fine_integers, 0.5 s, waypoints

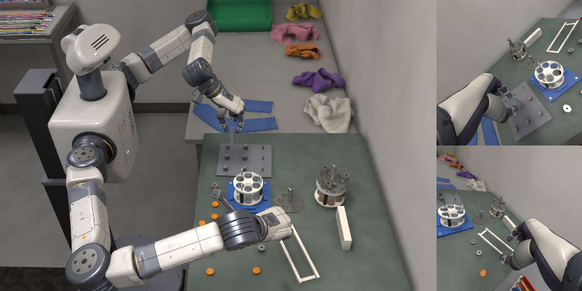R 559 -376 183, 0 30 -95, 82 55 18, 21, tips 15 22 125, 15 71 126, 7 44 74, -10 40 66, -22 39 59. L 458 46 178, 0 0 -100, -99 14 0, 10, tips 15 -29 124, 15 -63 125, 7 -45 63, -10 -42 56, -22 -41 51. Camera 495 -1081 1069, -6 76 -65, 100 4 -4
55894,-37555,18305,-13746,-26388,-4106,2050,1517,2183,12469,1548,7105,12572,658,4360,7377,-1013,4036,6614,-2154,3947,5937,45792,4586,17842,20614,-23707,-28,1045,1526,-2858,12408,1550,-6291,12545,674,-4514,6261,-972,-4210,5641,-2181,-4124,5106

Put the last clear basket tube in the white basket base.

55860,-37564,18279,-13742,-26384,-4123,2040,1518,2183,12418,1543,7123,12574,650,4372,7368,-1049,4042,6566,-2054,3886,5885,48202,-8863,18909,25179,-18825,102,0,1625,-4088,12031,1707,-5121,12126,673,-4516,6253,-983,-4183,5638,-2114,-4042,5180
